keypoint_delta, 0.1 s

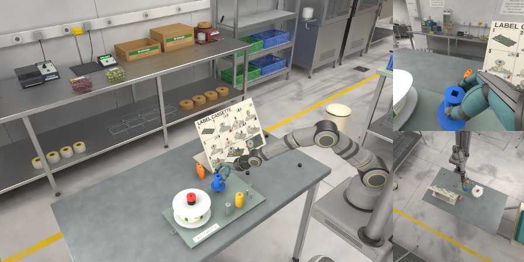R 65 964 1039, -54 78 -33, -51 1 86, 33, tips 13 15 104, 18 61 105, 3 61 105. Base. Camera 1062, -2 55 83, 100 4 0

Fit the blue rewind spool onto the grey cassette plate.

R500523500492500513507499487t501521495i499486496m500492498 B500500500
